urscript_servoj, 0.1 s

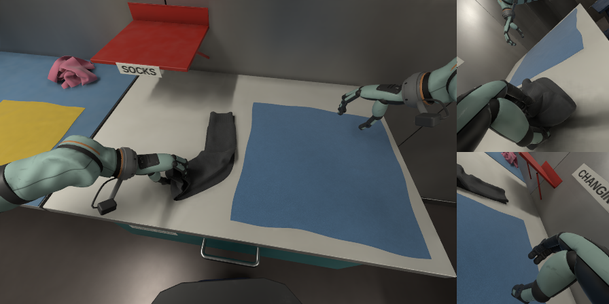R joints 31 66 6 111 107 -94 24, 512 -333 954, 7 5 -100, 83 55 9, 46, tips 13 10 104, 18 68 105, 4 69 105. L joints 47 70 -45 130 85 -46 10, 419 107 859, 10 -24 -97, -38 89 -26, 24, tips 13 -19 104, 18 -55 106, 3 -56 105. Torso joints 179. Base. Head -3 42. Camera 182 -5 1286, 58 -4 -81, -5 -100 1
servoj([0.5476, 1.1444, 0.1031, 1.9379, 1.8609, -1.6374, 0.4256]) # right
rq_move(110) # right
set_thumb([0.013, 0.010, 0.104]) # right
set_index([0.018, 0.068, 0.105]) # right
set_middle([0.004, 0.069, 0.105]) # right
servoj([0.8123, 1.2145, -0.7792, 2.2761, 1.4863, -0.8011, 0.1815]) # left
rq_move(178) # left
set_thumb([0.013, -0.019, 0.104]) # left
set_index([0.018, -0.055, 0.106]) # left
set_middle([0.003, -0.056, 0.105]) # left
set_torso([0.179])
set_base([0.000, 0.000, 0.0000])
set_head([-0.0531, 0.7342])

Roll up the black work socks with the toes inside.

rq_move(108) # right
set_thumb([0.013, 0.011, 0.104]) # right
set_index([0.018, 0.069, 0.105]) # right
servoj([0.8173, 1.2067, -0.7824, 2.2718, 1.4826, -0.8056, 0.1872]) # left
rq_move(205) # left
set_thumb([0.013, -0.023, 0.104]) # left
set_index([0.018, -0.049, 0.106]) # left
set_middle([0.003, -0.051, 0.105]) # left
set_base([0.000, 0.000, 0.0004])
set_head([-0.0548, 0.7356])
